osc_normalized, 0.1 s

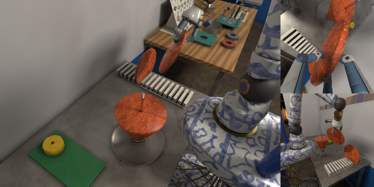R 395 -156 375, 23 47 -86, 88 28 39, 5, tips 0 -17 145, 6 5 143, -4 5 144. Base. Camera 173 558 767, 33 -62 -71, -85 -53 7

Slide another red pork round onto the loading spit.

[-0.011, 0.105, 0.062, 0.098, -0.069, 0.087, 0.81, 0.000, 0.000, 0.000, 0.000, 0.000, 0.000, 0.000, 0.000, 0.000, 0.000, 0.000, 0.000]
